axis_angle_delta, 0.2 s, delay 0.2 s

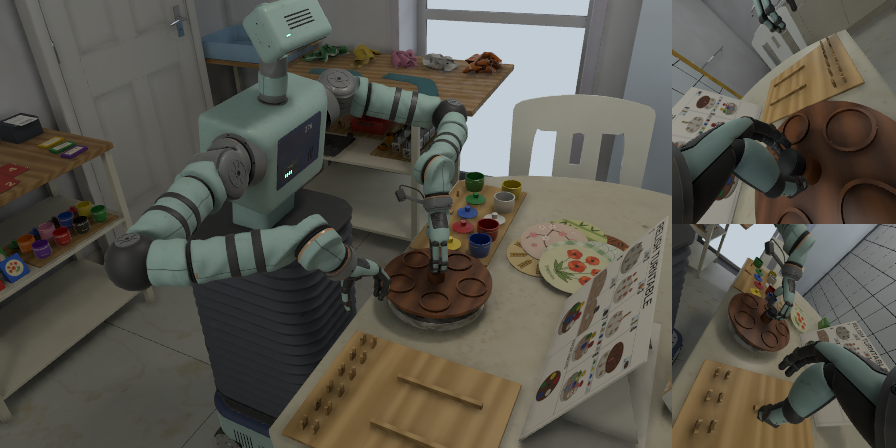R 419 -286 941, 0 0 -100, 51 86 0, 52, tips 13 7 105, 20 72 105, 5 72 105. L 461 -15 860, -1 1 -100, -55 83 1, 39, tips 13 -13 104, 20 -65 105, 5 -65 105. Base. Camera 819 -1021 1637, -44 72 -53, 87 48 -7

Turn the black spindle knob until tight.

right position: 0.0 0.0 0.0; gripper: 5.2; thumb: 0.0 0.0 0.0; index: 0.0 0.0 0.0; middle: 0.0 0.0 0.0
left position: 0.2 0.0 0.1; rotation: 0.00 -0.01 1.00 48.8; gripper: 3.9; thumb: 0.0 0.0 0.0; index: 0.0 0.0 0.0; middle: 0.0 0.0 0.0
base: 0.0 0.0 0.0
